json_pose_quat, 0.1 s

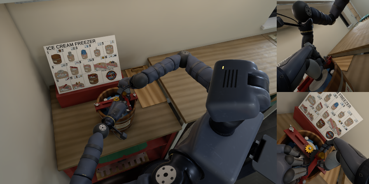R 530 -68 254, 0 0 -100, 98 -22 0, 35, tips 15 22 124, 24 71 125, 7 72 125, -10 41 60, -22 40 55. L 460 -9 235, 14 -66 -74, -17 72 -67, 0, tips 21 -44 80, 17 -48 125, 6 -44 74, -10 -40 67, -22 -39 60. Base. Camera 101 396 1063, 36 -51 -78, -76 -64 6
{"right": {"position": [0.530, -0.068, 0.254], "rotation": [0.001, -0.781, -0.624, 0.000], "gripper": 0.035, "thumb": [0.015, 0.022, 0.124], "index": [0.024, 0.071, 0.125], "middle": [0.007, 0.072, 0.125], "ring": [-0.010, 0.041, 0.060], "little": [-0.022, 0.040, 0.055]}, "left": {"position": [0.460, -0.009, 0.235], "rotation": [0.037, -0.104, 0.927, -0.357], "gripper": 0.000, "thumb": [0.021, -0.044, 0.080], "index": [0.017, -0.048, 0.125], "middle": [0.006, -0.044, 0.074], "ring": [-0.010, -0.040, 0.067], "little": [-0.022, -0.039, 0.060]}, "base": [0.000, 0.000, 0.000]}

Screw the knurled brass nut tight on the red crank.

{"right": {"position": [0.530, -0.068, 0.253], "rotation": [0.001, -0.781, -0.624, 0.001], "thumb": [0.015, 0.021, 0.124], "index": [0.025, 0.071, 0.125], "ring": [-0.010, 0.039, 0.064], "little": [-0.021, 0.040, 0.059]}, "left": {"position": [0.461, -0.009, 0.235], "thumb": [0.022, -0.045, 0.081], "index": [0.017, -0.047, 0.125], "middle": [0.006, -0.043, 0.075], "ring": [-0.010, -0.040, 0.066], "little": [-0.022, -0.039, 0.061]}}
